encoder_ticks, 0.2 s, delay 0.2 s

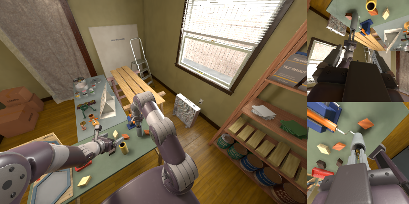R joints 1 59 5 81 0 35 44, 544 -197 1048, 1 0 -100, -71 -71 -1, 13. L joints -17 -5 35 128 -46 -28 -158, 398 8 1240, 52 -51 -69, 71 71 1, 94. Torso joints 928. Base. Camera 16 -43 1809, 64 -37 -68, -50 -86 0
2059,2719,2101,2966,2052,2448,2545,13,1858,1987,2443,3505,1528,1725,246,94,928,0,0,2048

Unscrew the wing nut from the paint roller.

2060,2716,2107,2960,2055,2451,2215,43,1857,1988,2443,3504,1528,1725,246,94,928,0,0,2048
